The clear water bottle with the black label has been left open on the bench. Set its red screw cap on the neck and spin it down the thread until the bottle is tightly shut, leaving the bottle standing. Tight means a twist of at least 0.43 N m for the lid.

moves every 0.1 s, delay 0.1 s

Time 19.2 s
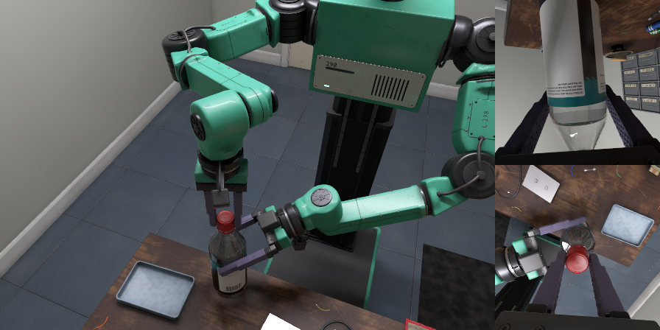C544 R488641354500600500400500507034e469593425 L482665352410534474527500404071e607631376

R500502501500534500500
R500502501500545500500
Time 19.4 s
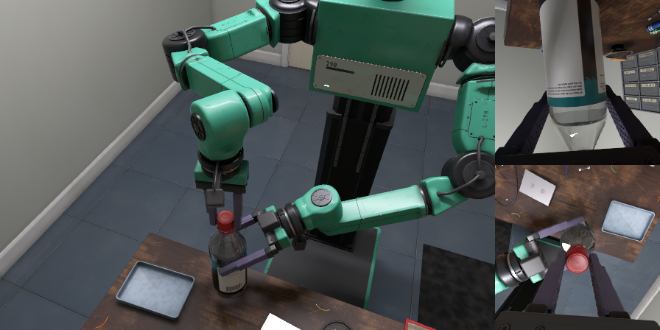C544 R488641354500600500404500526034e469594425 L482665352410534474527500404071e607631376

R500502502500552500500
R501502502500554500500
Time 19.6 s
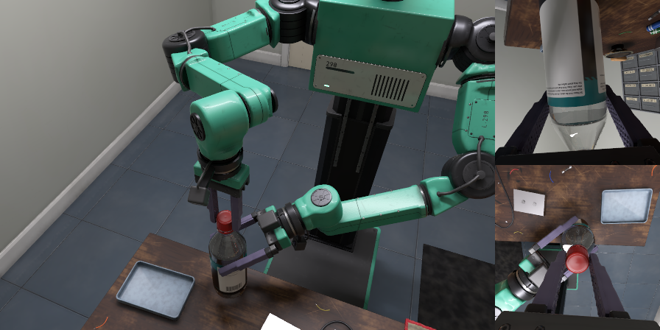C544 R488641354500600500420500559034e469594425 L482665352410534474527499404071e607631376

R501502502500554500500e500499499
R501502501501554500500
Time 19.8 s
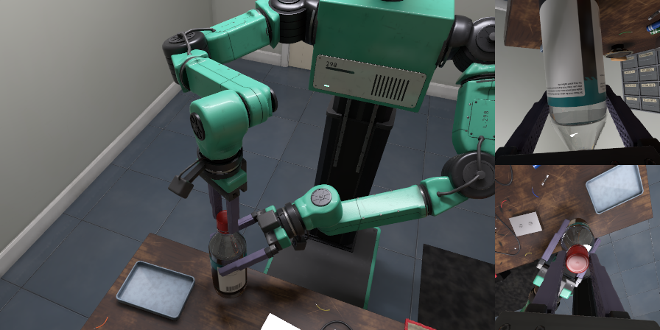C544 R488641354500600500450500587034e468594425 L482665352410534474527499404071e607631376

R501502502500554500500
R501502502500554500500
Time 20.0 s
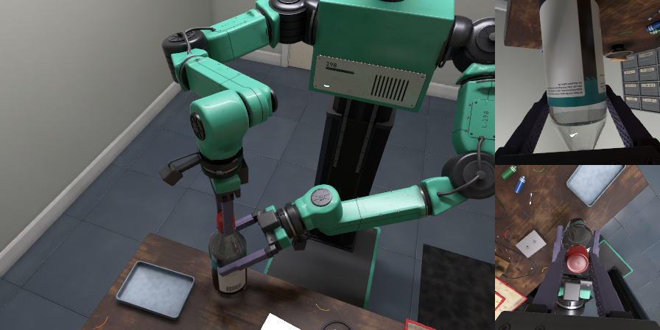C544 R488641354500600500489500599034e468595425 L482665352410534474527500404071e607631375

R501502502500554500500
R501502502501554500500
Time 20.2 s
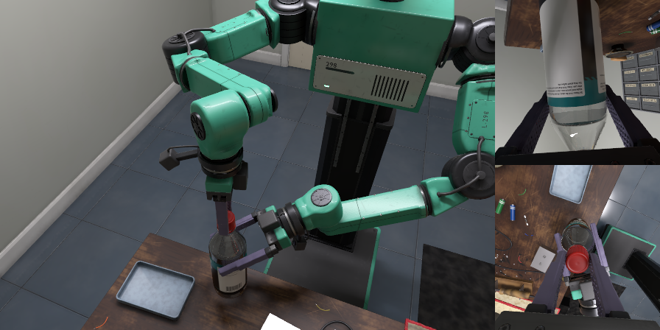C544 R488641354500600500530500596034e469595425 L482665352410534474527499404071e607631375

R501502502501554500500
R501502502500554500500
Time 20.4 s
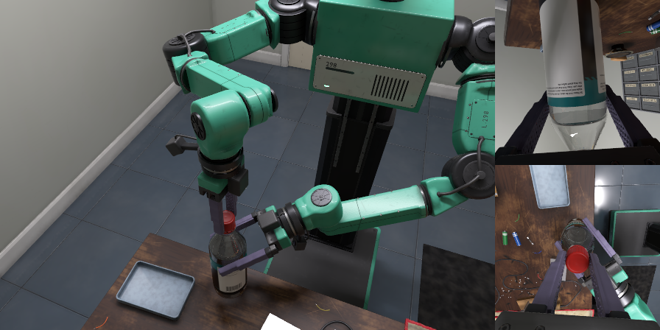C544 R488641354500600500565500576034e469596425 L482665352410534474527499404071e607631375

R501502502500554500500e501501498
R501502502500554500500
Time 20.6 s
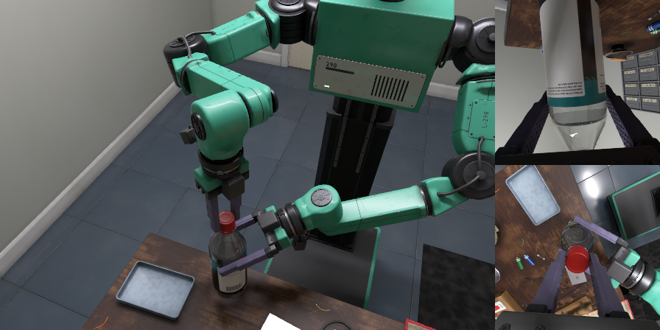C544 R488641354500600500590500543034e469596425 L482665352410534474527499404071e607631376

R501502501500554500500
R501502501500554500500
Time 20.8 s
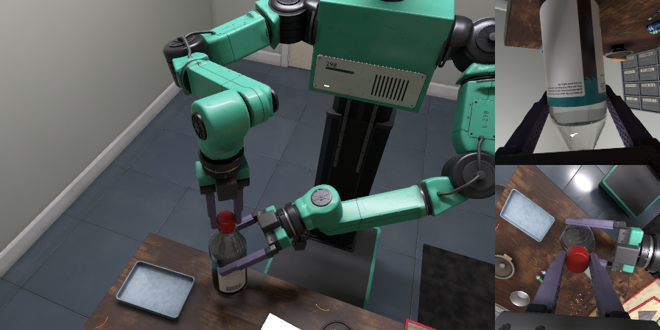C544 R488641354500600500600500504034e469597425 L482665352410534474527499404071e607631376

R501502501500554500500e501502499
R502502501500554500500
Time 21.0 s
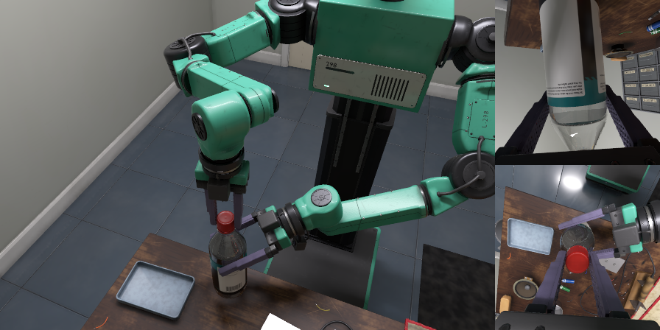C544 R488641354500600500593500464034e469597425 L482665352410534474527499404071e607631376

R501502501500554500500
R501502501500554500500
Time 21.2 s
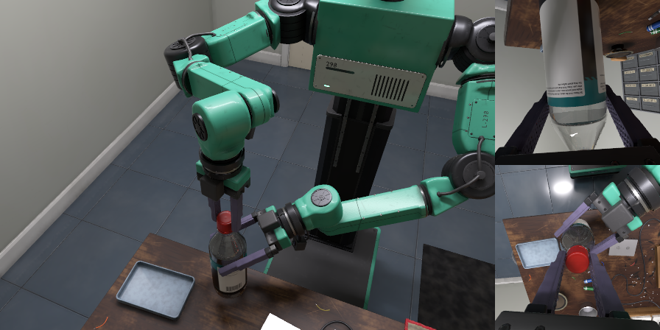C544 R488641354500600500571500429034e469598425 L482665352410534474527499404071e607631376

R501502501500554500500
R501502501500554500500e501502499
